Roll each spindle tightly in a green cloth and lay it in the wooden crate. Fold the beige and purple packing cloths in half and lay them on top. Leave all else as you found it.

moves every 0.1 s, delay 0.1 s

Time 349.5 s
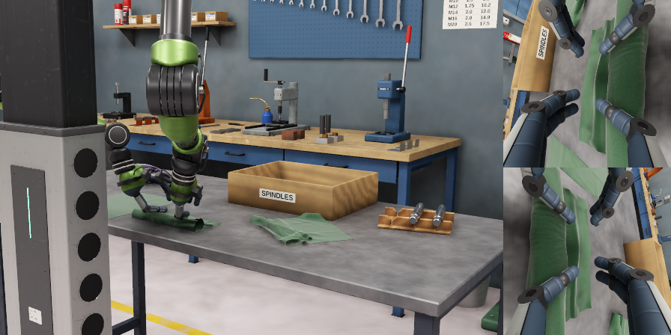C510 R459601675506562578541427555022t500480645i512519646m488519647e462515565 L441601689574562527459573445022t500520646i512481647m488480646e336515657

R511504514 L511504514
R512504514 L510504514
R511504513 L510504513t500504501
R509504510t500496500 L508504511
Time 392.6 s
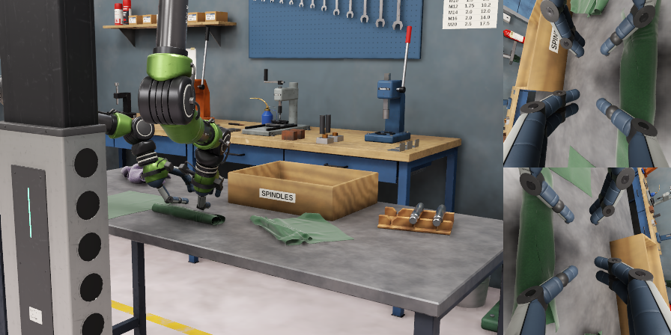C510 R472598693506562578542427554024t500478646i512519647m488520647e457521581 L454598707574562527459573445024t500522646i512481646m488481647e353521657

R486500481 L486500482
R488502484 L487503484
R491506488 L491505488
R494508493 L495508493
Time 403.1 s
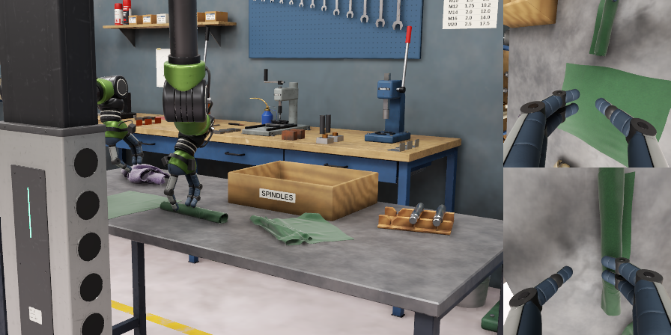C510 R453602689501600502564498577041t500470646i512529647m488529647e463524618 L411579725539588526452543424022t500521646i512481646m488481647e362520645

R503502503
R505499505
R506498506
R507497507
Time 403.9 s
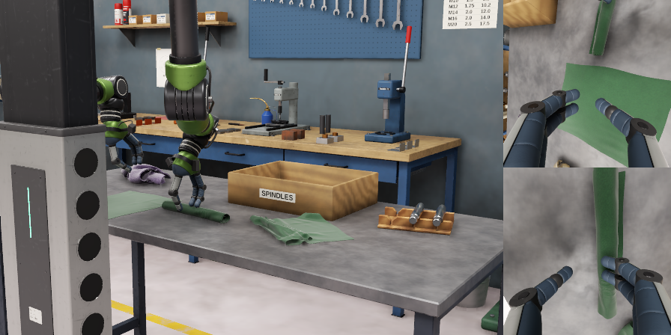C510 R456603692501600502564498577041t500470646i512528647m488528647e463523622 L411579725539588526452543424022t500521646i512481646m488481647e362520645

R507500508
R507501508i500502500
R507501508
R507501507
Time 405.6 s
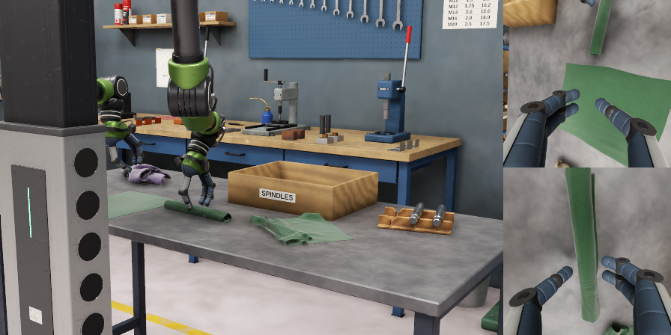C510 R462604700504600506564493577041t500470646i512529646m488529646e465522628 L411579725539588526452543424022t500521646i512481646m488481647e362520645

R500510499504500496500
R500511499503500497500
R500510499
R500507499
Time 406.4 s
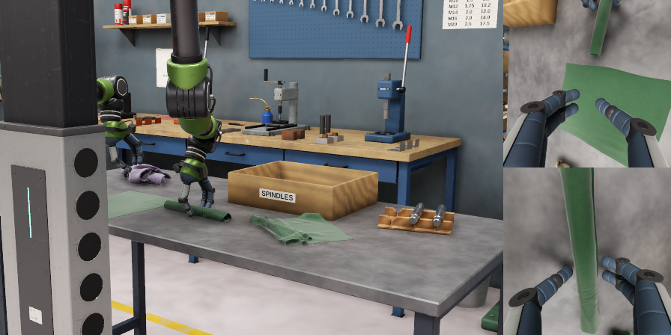C510 R462608700509599511563486576041t500471645i512529646m488529646e464522626 L411579725539588526452543424022t500521646i512481646m488481647e362520645

Rt500508500i500492500m500492500
Rt500511500i500489500m500488500
Rt500511500i500488500m500488500
Rt500502500i500499500m500499500
Rt500511496i500492497m500492497
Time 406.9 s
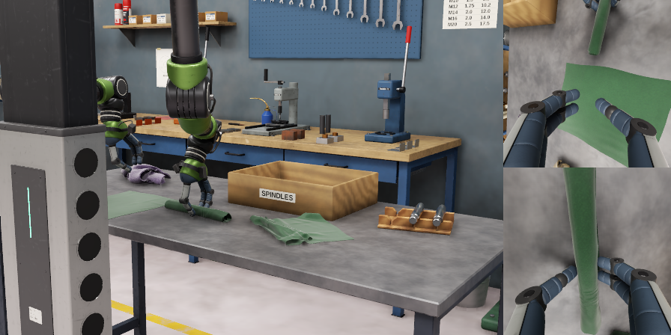C510 R462608700509599511563486576026t500478645i512521647m488521647e464522626 L411579725539588526452543424022t500521646i512481646m488481647e362520645

Rt500521491i500484494m500484494
Rt500527488i500479492m500479492
hold
Rt500525489
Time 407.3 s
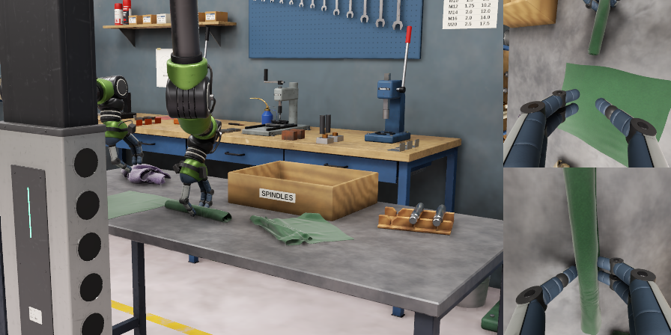C510 R462609700509599511563486576024t500479645i512521646m488520646e464522626 L411579725539588526452543424022t500521646i512481646m488481647e362520645

hold
R500501499
hold
hold
hold
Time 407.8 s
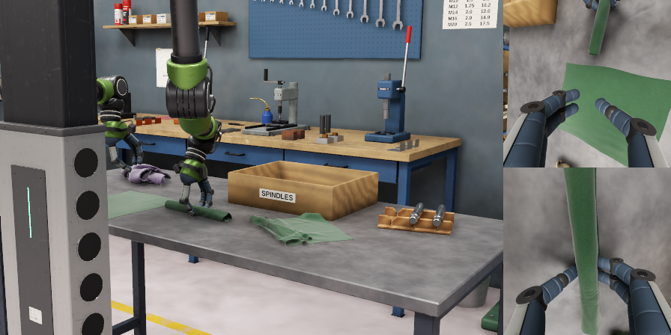C510 R462609700509599511563486576024t500479645i512521646m488520646e464522626 L411579725539588526452543424022t500521646i512481646m488481647e362520645

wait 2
R500499499
R500497499
R500494499
R500491500
R500487500
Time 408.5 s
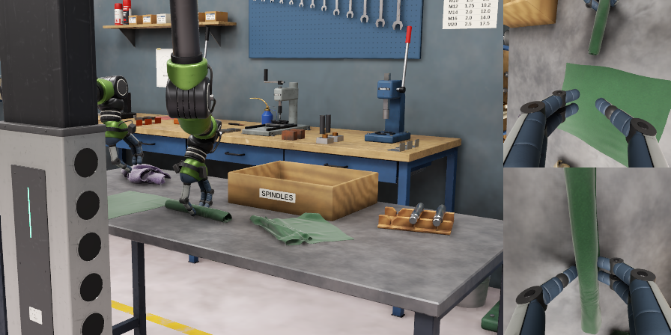C510 R462608700509599511563486576024t500479645i512521646m488521647e464522626 L411579725539588526452543424022t500521646i512481646m488481647e362520645

R500485499
R499485499
R499487499
R499489499
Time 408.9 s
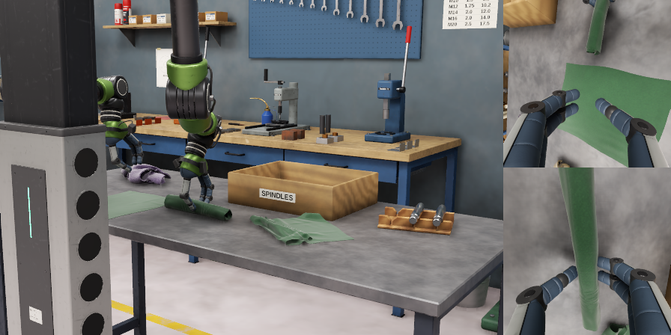C510 R462604700509599511563486576024t500479645i512521646m488521647e464523625 L411579725539588526452543424022t500521646i512481646m488481647e362520645

hold
hold
hold
hold
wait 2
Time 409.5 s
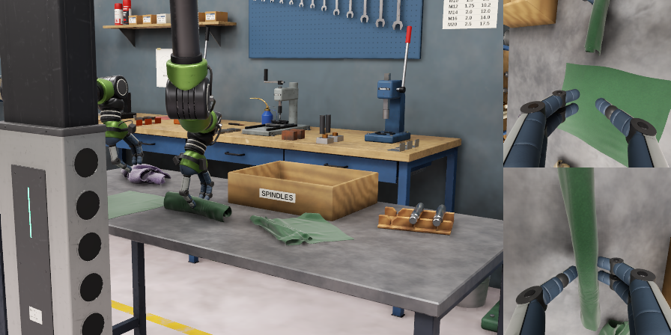C510 R462602700509599511563486576024t500479645i512521646m488521647e464523624 L411579725539588526452543424022t500521646i512481646m488481647e362520645

R501493499501500499500
R503488499502500498500
R506480499503500497500
R508474498505499496500
R512470498506499494500
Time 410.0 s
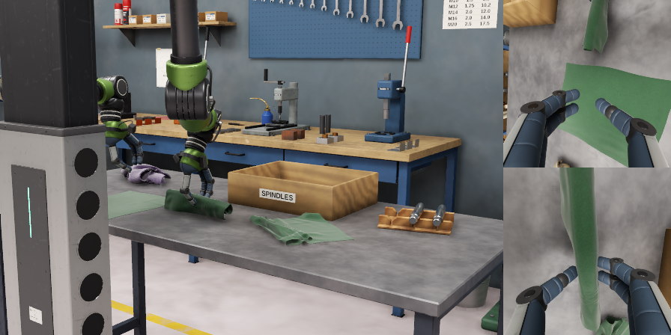C510 R463600700510599513563484576024t500479645i512521646m488521647e464523622 L411579725539588526452543424022t500521646i512481646m488481647e362520645

R516468497507498494500
R521469495507499493500
R525471494508498494500
R527473493508499494500
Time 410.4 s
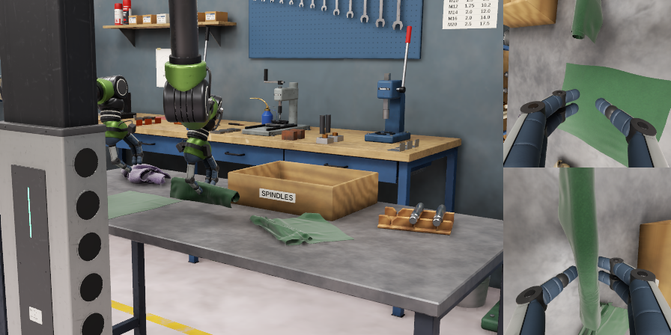C510 R468591700516597520561475575024t500479645i512521646m488521647e463524616 L411579725539588526452543424022t500521646i512481646m488481647e362520645

R528474493508498494500
R529475493507499493500
R530477492507499493500
R532479493506499494500
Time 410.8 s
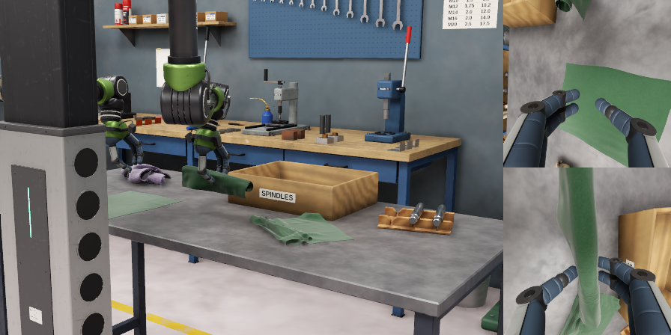C510 R476583699521594528558465574024t500479645i512521646m488521647e463524610 L411579725539588526452543424022t500521646i512481646m488481647e362520645

R533481493506499495500
R535484495504499496500
R535486495503500497500
R536489495502500497500t500506498i500495499m500494498
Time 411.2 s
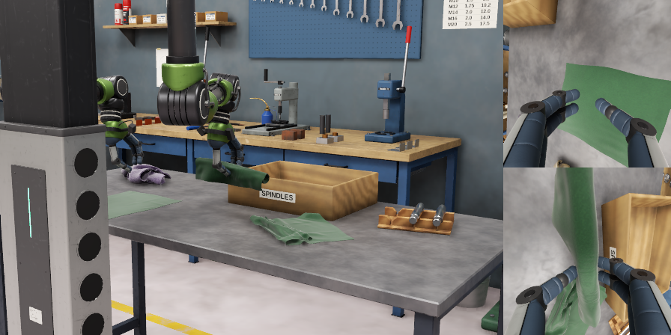C510 R488577697526590535554456572024t500479645i512520646m488521647e463525606 L411579725539588526452543424022t500521646i512481646m488481647e362520645

R536490496502500498500t500515494i500488496m500486495
R534491496502500498500t500524489i500481493m500479492
R531492496502500498500
R525493496
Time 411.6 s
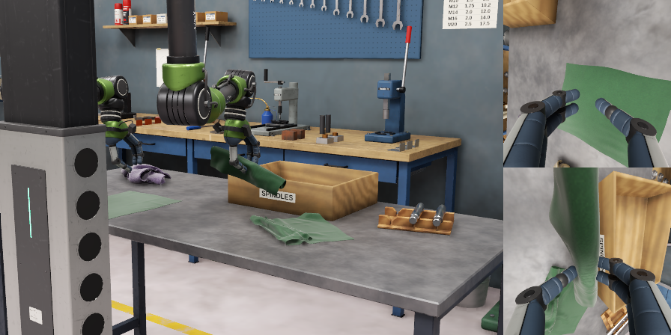C510 R499574696528589537553454571024t500479645i512520646m488519646e463525607 L411579725539588526452543424022t500521646i512481646m488481647e362520645

R519494497
R512495498
hold
hold
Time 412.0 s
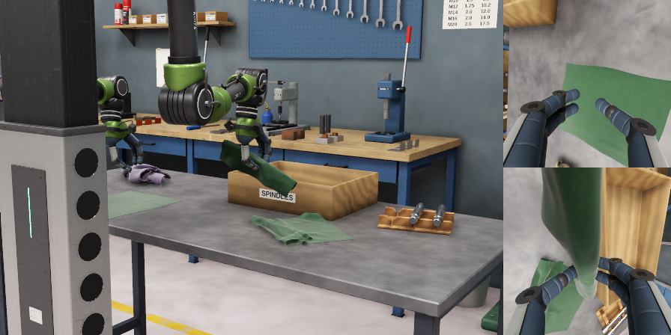C510 R508573695528588539553452570023t500479645i512519646m488518646e464524608 L411579725539588526452543424022t500521646i512481646m488481647e362520645

hold
hold
R499498499501500499500
hold
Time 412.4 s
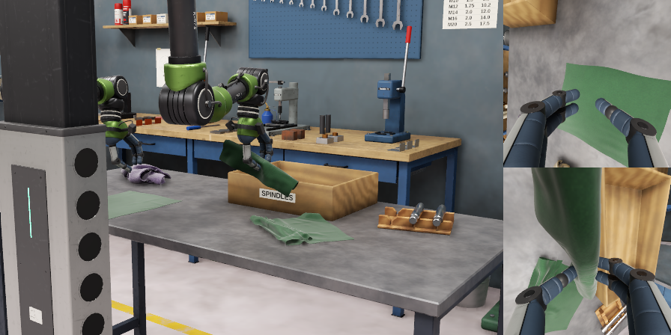C510 R508572695529588538553452570023t500479645i512519646m488518646e464524609 L411579725539588526452543424022t500521646i512481646m488481647e362520645

hold
hold
hold
B501500500
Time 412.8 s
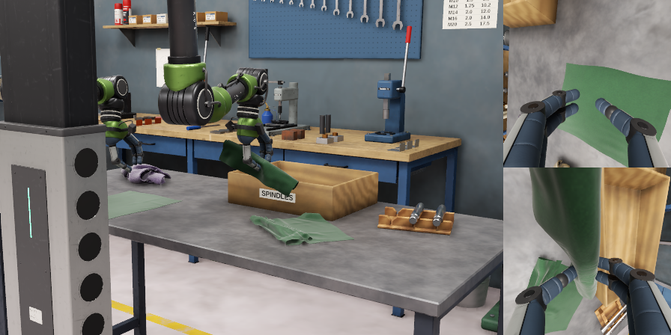C510 R508572695529587539553451570023t500479645i512519646m488518646e464524608 L411579725539588526452543424022t500521646i512481646m488481647e362520645

B503500500
B505500500
R499498499 B507500500
B508500500
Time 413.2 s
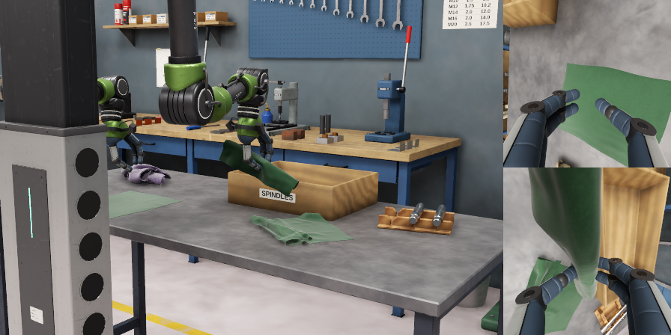C510 R509572696529587539552451570023t500479645i512519646m488518646e465524609 L411579725539588526452543424022t500521646i512481646m488481647e363520646

B509500500
B509500499
B510500499
B510500500
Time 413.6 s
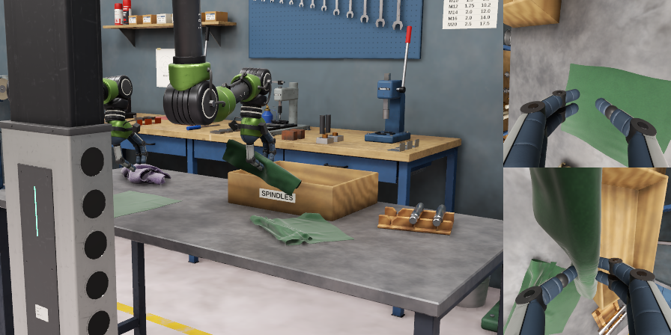C510 R511572699529587539553451570023t500479645i512519646m488518646e467524612 L414579728539588526452543424022t500521646i512481646m488481647e365520649

B511500500
B511500500
B511500499
B510500500
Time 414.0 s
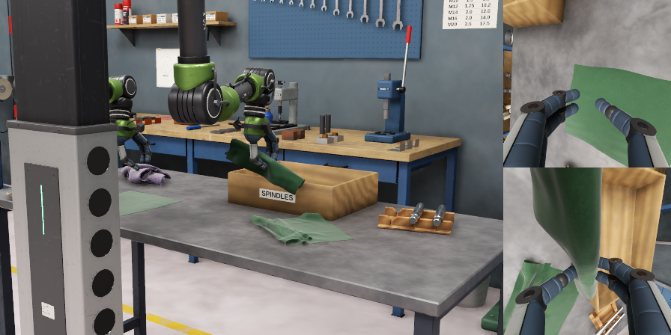C510 R513572702529587539553451570023t500479645i512519646m488518646e469524615 L416579732539588526452543424022t500521646i512481646m488481647e368520652

B510500500
B509500500
B508500500
B507500500
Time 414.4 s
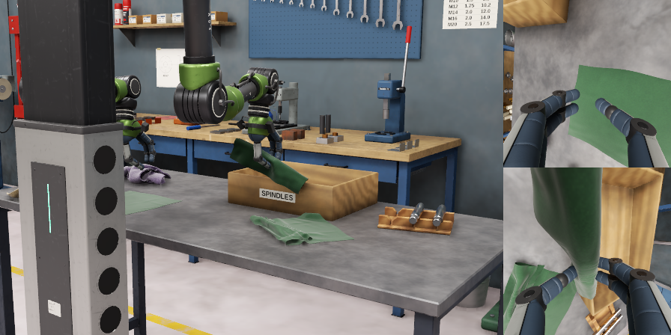C510 R516572705529587539553451570023t500479645i512519646m488518646e472524618 L418579735539588525452543424022t500521646i512481646m488481647e370520655

B505500500
B504500499
hold
hold
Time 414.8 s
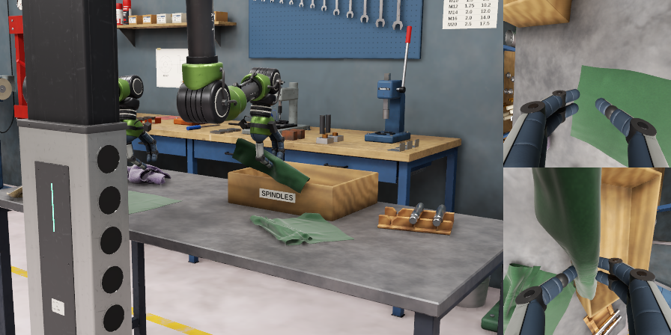C510 R517572707529587539553451570023t500479645i512519646m488518646e473524620 L420579737539589525451543424022t500521646i512481646m488481647e372520657

B501500500
B503500500
B504500500
B506500500
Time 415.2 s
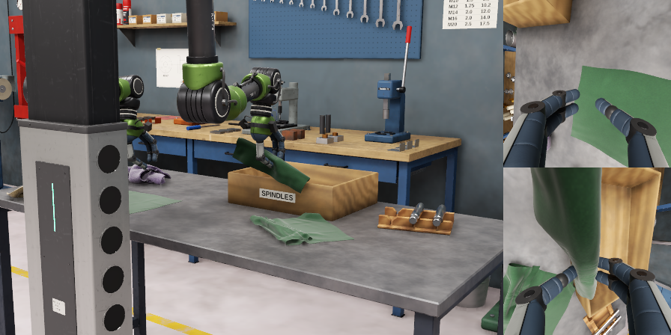C510 R518572707529587539553451569023t500479645i512519646m488518646e473524621 L420579737539588526451543424022t500521646i512481646m488481647e372520658

B507500500
B509500500
B509500500
B510500500
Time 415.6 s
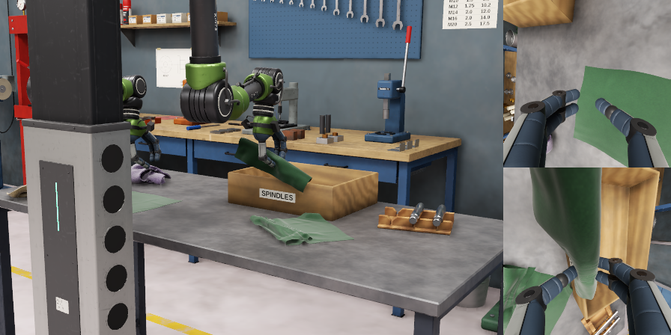C510 R520572710529587539553451570023t500479645i512519646m488518646e475524623 L422579740539588525451543424022t500521646i512481646m488481647e374520660

B511500500
B511500500
B511500499
B510500499
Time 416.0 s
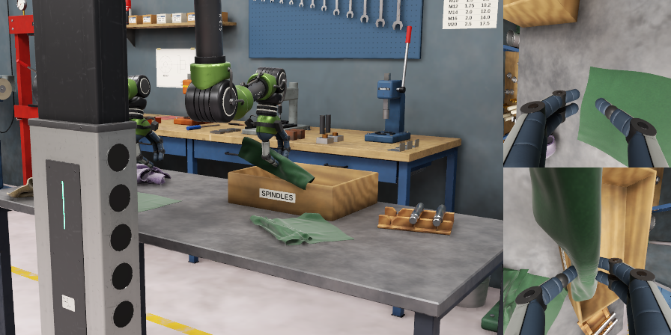C510 R522572713529587539553451570023t500479645i512519646m488518646e478524626 L425579743539588525451543424022t500521646i512481646m488481647e376520664

B510500500
B509500500
B509500500
B507500500
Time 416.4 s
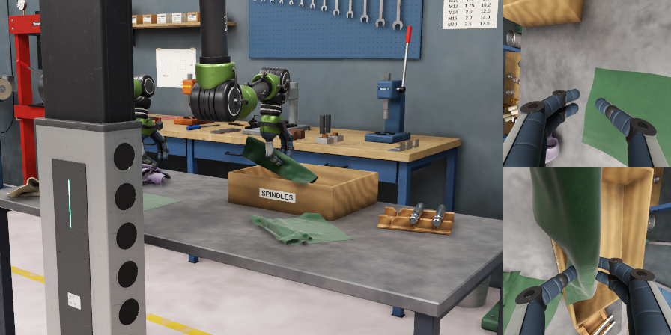C510 R525572716529587539553451569023t500479645i512519646m488518646e480524629 L428579746539588525451543424022t500521646i512481646m488481647e379520667

B506500500
B504500500
hold
hold
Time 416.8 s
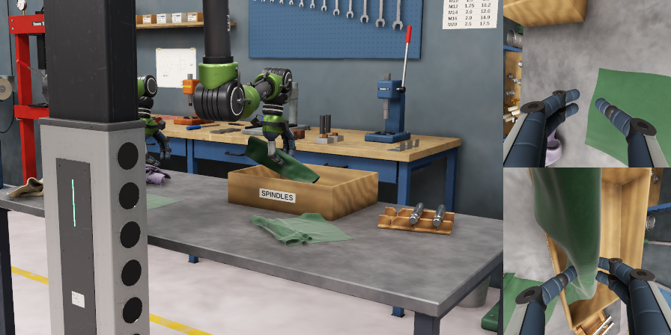C510 R526572718529587539553451569023t500479645i512519646m488518646e482524631 L429579749539588525451543424022t500521646i512481646m488481647e380520669

B502500499
B504500499
B506500500
B507500500
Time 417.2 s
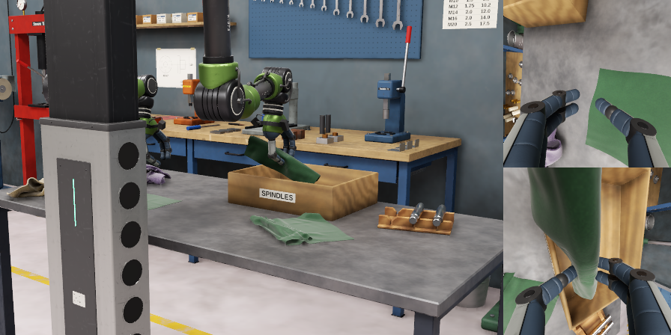C510 R526572718530587539553451569023t500479645i512519646m488518646e482524632 L429579749539588525451543424022t500521646i512481646m488481647e381520669

B509499500
B511500500
B511500500
B510500499
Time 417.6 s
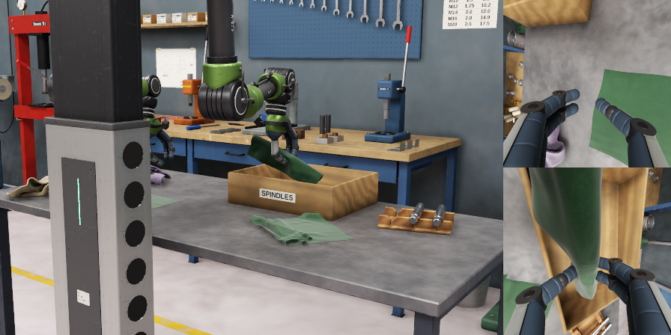C510 R529572721529587539553451569023t500479645i512519646m488518646e484524635 L432579752539588525451543424022t500521646i512481646m488481647e383520672

B509500499
B508500500
B506500500
hold
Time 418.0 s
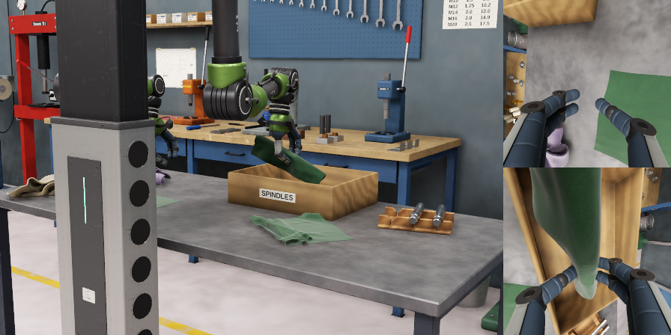C510 R531572724529587539553451569023t500479645i512519646m488518646e487524638 L434579755539589525451543424022t500521646i512481646m488481647e385520675

hold
hold
R501498502500500499500
R504499506499501498500
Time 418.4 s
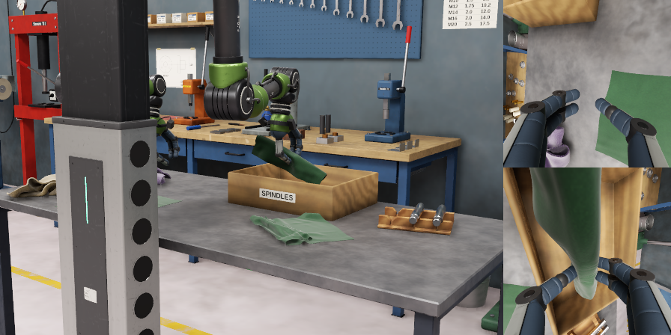C510 R532572725529587539553451569023t500479645i512519646m488518646e487524638 L435579756539589525451543424022t500521646i512481646m488481647e386520676

R508500513498502497500
R511501517497503496500
R514501522497503495500
R515501524497503494500
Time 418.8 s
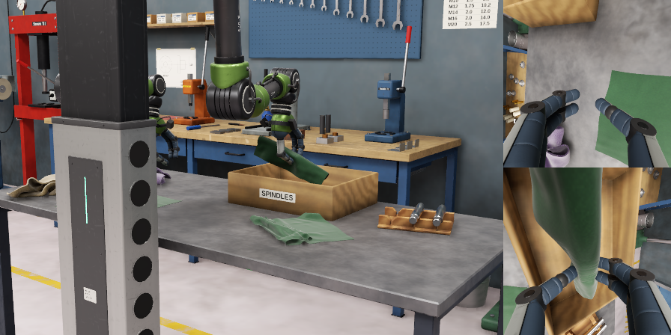C510 R534573728532587537553451569023t500479645i512519646m488518646e489524642 L435579755539588525451543424022t500521646i512481646m488481647e386520676

R516502525497503493500
R516503525497503494500
R517506525496503495500
R517508525496503496500
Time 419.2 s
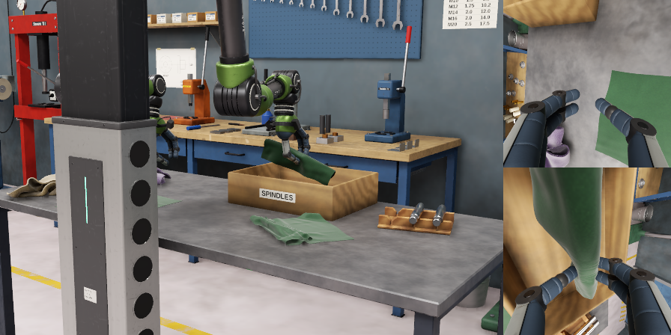C510 R539574735538586533552450569023t500479645i512519646m488518646e493523651 L435579755539588525451543424022t500521646i512481646m488481647e386520676

R516510524495503497500
R516511524495503497500
R515511523495502498500
R515512523496502498500
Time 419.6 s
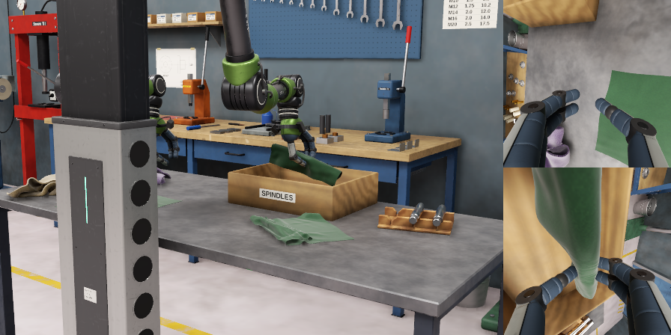C510 R546578745543586526553452570023t500479645i512519646m488518646e497520663 L435579755539588525451543424022t500521646i512481646m488481647e386520676

R514515520495502499500
R512519517495502500500
R509524512494501502500
R505527506494500504500
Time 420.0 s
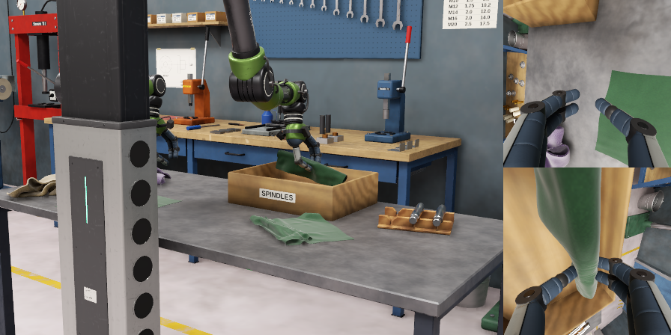C510 R551584752545587520554455571023t500479645i512519646m488518646e502515674 L435579755539588525451543424022t500521646i512481646m488481647e386520676

R499527498494500505500
R494526492493500506500
R490524487493500507500
R489523485493500507500
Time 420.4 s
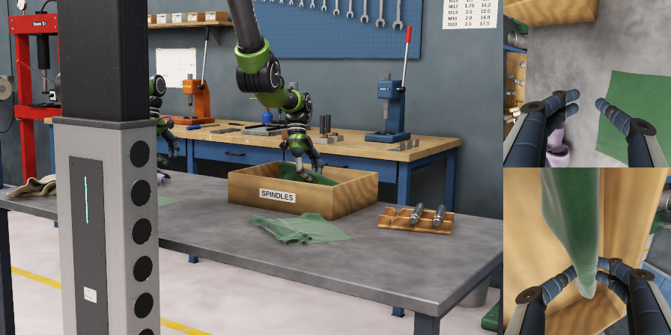C510 R552594753541590514556463574023t500479645i512519646m488518646e506510682 L435579756539588525451543424022t500521646i512481646m488481647e386520676

R488521485493500507500
R489519486493499506500
R492516489495499506500
R494512492497499505500
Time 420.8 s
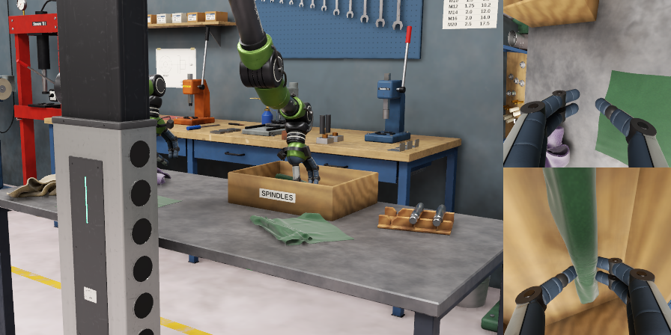C510 R548602748534594506558474577023t500479645i512519646m488518646e508506687 L435579755539588525451543424022t500521646i512481646m488481647e386520676

R497507495499500504500
hold
hold
hold
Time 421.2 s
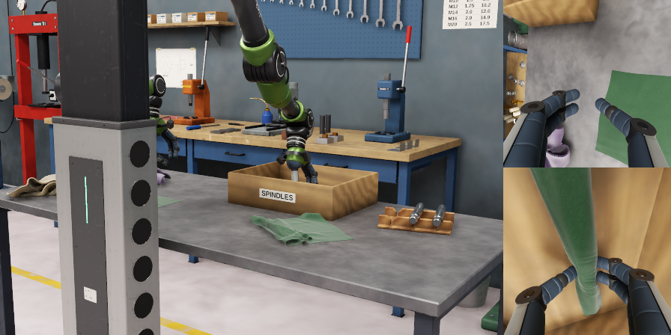C510 R547605747530595504559478578023t500479645i512520646m488519646e510503690 L435579756539588525451543424022t500521646i512481646m488481647e386520676

R499499498500500501500
hold
hold
hold
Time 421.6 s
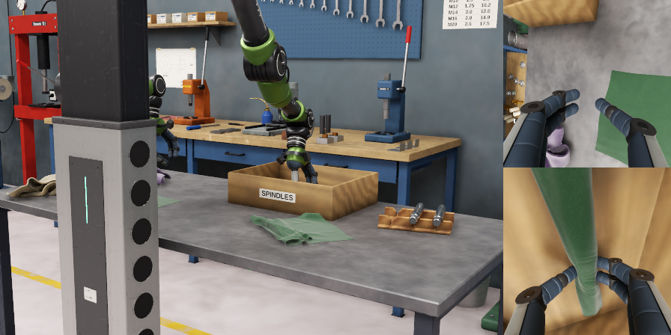C510 R547605746529596504559479578023t500479645i512520646m488519646e510503691 L435579755539588525451543424022t500521646i512481646m488481647e386520676

R499497497
R497496496
R495495493
R494496492
R492497489
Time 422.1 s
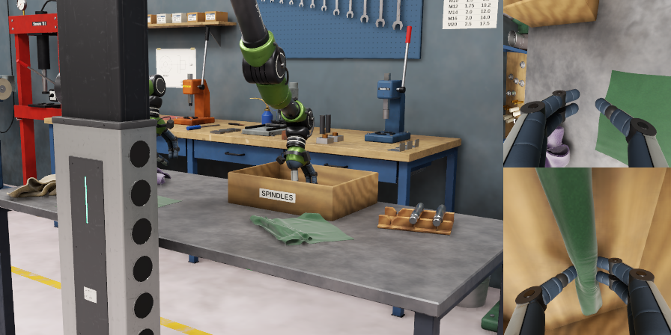C510 R546605746529596504559479578023t500479645i512520646m488519646e509505689 L435579755539588525451543424022t500521646i512481646m488481647e386520676

R491497488
R490498487
R490498487
R490498487
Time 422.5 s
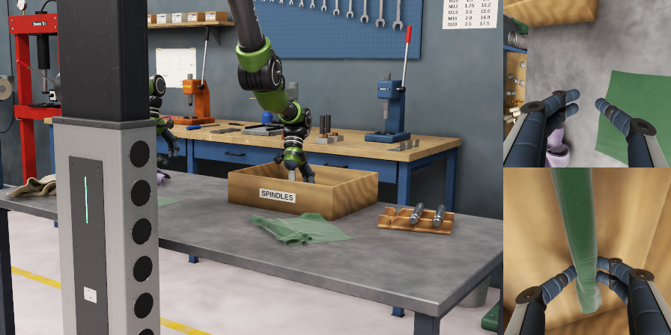C510 R544604742529596504559479578023t500479645i512520646m488519646e506509683 L435579755539588525451543424022t500521646i512481646m488481647e386520676

R490498486
R490498486
R490498487
R490499488
